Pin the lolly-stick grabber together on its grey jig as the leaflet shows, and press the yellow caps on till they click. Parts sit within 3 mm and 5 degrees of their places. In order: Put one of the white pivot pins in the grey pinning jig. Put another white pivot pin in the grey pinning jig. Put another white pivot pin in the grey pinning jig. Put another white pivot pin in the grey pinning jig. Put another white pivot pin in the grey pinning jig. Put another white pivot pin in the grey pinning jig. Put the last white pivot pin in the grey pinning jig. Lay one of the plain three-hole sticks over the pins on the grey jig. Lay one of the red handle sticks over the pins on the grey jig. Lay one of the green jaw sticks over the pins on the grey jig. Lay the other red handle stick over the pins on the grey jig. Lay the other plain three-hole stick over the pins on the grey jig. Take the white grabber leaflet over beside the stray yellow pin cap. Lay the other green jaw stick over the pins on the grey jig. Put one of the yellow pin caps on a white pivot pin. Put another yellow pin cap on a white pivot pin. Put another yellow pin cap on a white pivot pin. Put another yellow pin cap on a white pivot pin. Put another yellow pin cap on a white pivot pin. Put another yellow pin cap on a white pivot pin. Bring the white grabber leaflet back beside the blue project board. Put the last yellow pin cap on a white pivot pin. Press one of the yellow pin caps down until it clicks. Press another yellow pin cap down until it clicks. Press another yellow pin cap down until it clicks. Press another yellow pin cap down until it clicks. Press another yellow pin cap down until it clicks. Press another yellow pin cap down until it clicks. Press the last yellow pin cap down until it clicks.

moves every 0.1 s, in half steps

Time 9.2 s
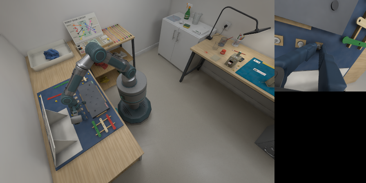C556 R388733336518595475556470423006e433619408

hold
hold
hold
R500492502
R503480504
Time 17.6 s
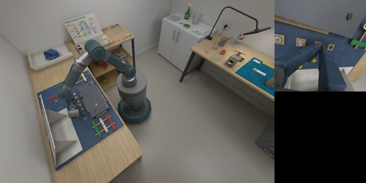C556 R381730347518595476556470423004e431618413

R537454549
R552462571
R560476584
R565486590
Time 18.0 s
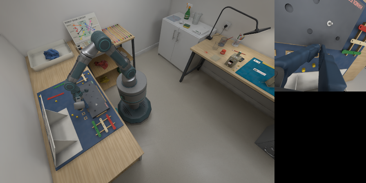C556 R391724361517595475556469423004e441610424

R565490588
R558492579
R550494568
R540498555
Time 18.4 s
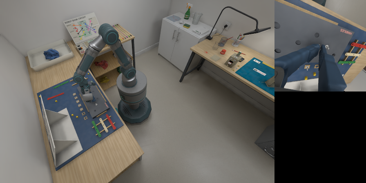C556 R403723377517595475556469423004e453604434

R532504542
R520508527
R510508515
R505504507
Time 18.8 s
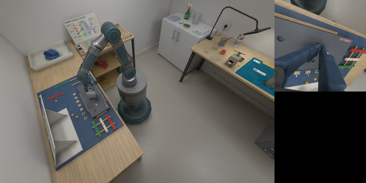C556 R406724381518595475556470423004e456603437

hold
hold
hold
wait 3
R500504498
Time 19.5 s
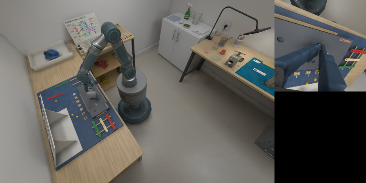C556 R406725382518595476556470423004e457603437

R499510496
R500512498
R502510500
R502508502
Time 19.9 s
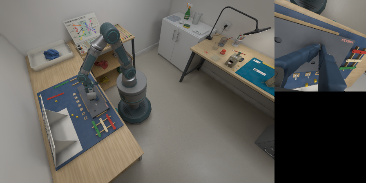C556 R406727381518595476556470423004e455604436

hold
hold
R500500500
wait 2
R502498500500500500510
R502498500500500500507
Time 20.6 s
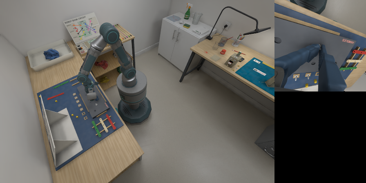C556 R406728381518595476556470423004e454604436

hold
hold
hold
hold
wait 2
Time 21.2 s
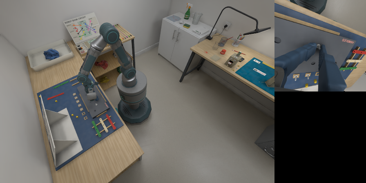C556 R406728381518595476556470423013e454604436

R500488502
R500476502
R498466500
R491464493
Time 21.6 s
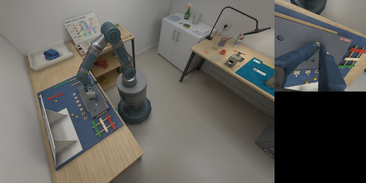C556 R406723381518595476556470423013e456603437

R471474480
R451488465
R431502451
R421506444
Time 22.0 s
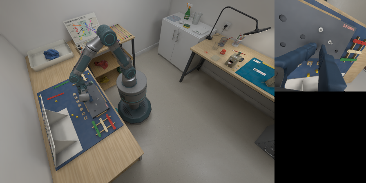C556 R394721373519595476556470423013e450605433

R420508445
R424508446498500502500
R435508453
R444510459
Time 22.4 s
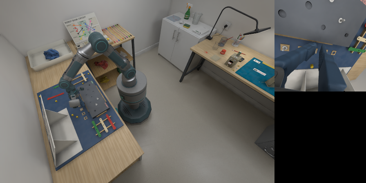C556 R379724362518595476556470423013e436612424

R455510470
R467512478
R480510487
R491508493
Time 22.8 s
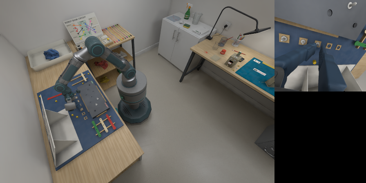C556 R373726358518595476556470423013e430616419

R498504498
hold
hold
hold
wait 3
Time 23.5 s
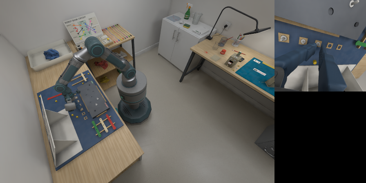C556 R372727358518595475556470423013e429616419

R504506497
R505514493
R505522493
R503520495
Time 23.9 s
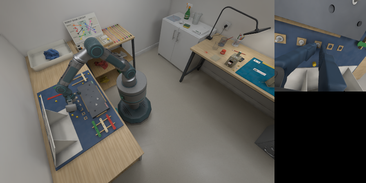C556 R373730357518595476556470423013e428617418

R504518497
R502514500
R502510502
R500504502
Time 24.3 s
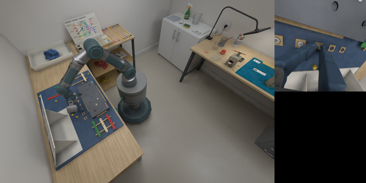C556 R373733357518595475556470423013e427619417

R502500502
R502500502500500500487
hold
hold
hold
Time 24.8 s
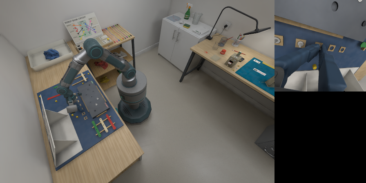C556 R373733357518595475556470423004e427618417

hold
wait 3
R502492500
R505480503
R516462512
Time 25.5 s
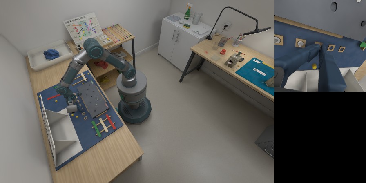C556 R373732357518595475556470423004e428618417

R532452526
R550456539
R561470548
R561482546
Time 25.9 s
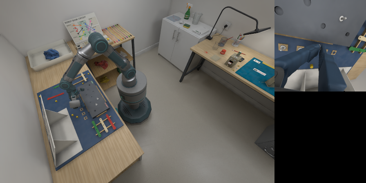C556 R382724363517595475556470423004e437611424

R552490541
R541496533
R532502526
R521504517
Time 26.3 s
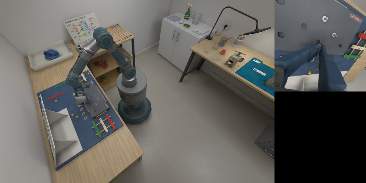C556 R391723370518595475556470423004e445607429

R512506510
hold
R502500502
hold
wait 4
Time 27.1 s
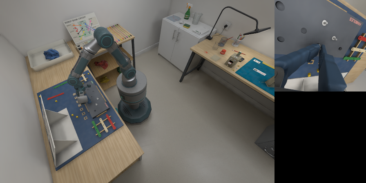C556 R392724371518595475556470423004e445607430

R502504498
R501510496
R502512498
R502510500
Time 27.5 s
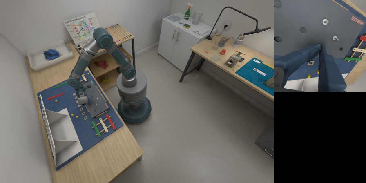C556 R392727371518595476556470423004e444608429

R502508500
R502504500
hold
hold
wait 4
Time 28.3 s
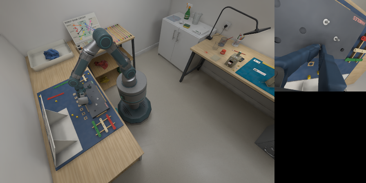C556 R392728371518595476556470423004e443608428

R504498499
hold
hold
R502498500500500500510
R502498500500500500507
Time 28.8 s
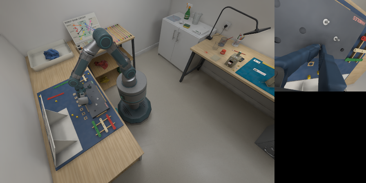C556 R392728371518595476556470423004e443608428

hold
hold
hold
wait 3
R502488502
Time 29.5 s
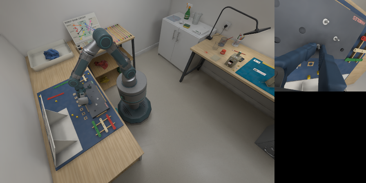C556 R392728370518595476556470423013e443608428

R502476502
R498466500
R492466499
R469476498
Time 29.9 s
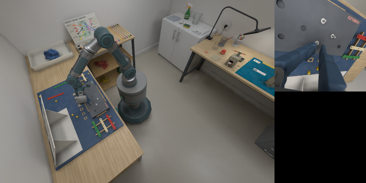C556 R392722370518595475556470423013e445607430

R447488495
R426502492
R420510491
R424514494
